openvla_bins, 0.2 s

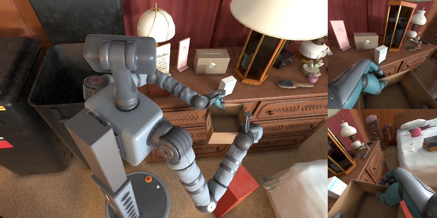R 388 75 964, -6 -22 97, 99 7 8, 22, tips 15 30 123, 21 66 125, 4 68 125, -12 66 122, -28 68 109. L 293 -16 1019, 66 51 54, -9 78 -63, 0, tips 15 -37 123, 21 -49 124, 5 -50 125, -12 -50 119, -27 -49 108. Camera 1696, 3 -63 -77

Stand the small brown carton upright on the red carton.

128 128 128 128 128 128 48 128 130 128 128 126 127 128 125 128 128 124 128 128 123 128 128 128 128 128 128 128 0 128 128 128 128 128 128 128 128 128 128 128 128 128 128 128
